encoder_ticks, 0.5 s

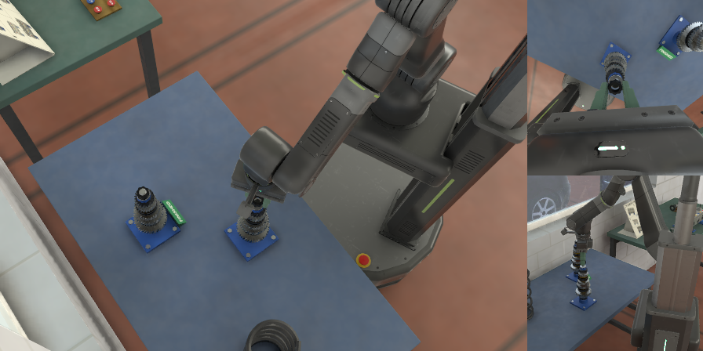R joints -76 36 95 0 49 156, 231 422 249, 0 0 -100, 99 17 0, 26. Torso joints 429. Base. Camera 85 864 1397, 13 -39 -91, -89 -46 7
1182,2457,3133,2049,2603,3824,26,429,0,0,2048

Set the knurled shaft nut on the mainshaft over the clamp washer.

1183,2469,3138,2050,2585,3823,12,429,0,0,2048
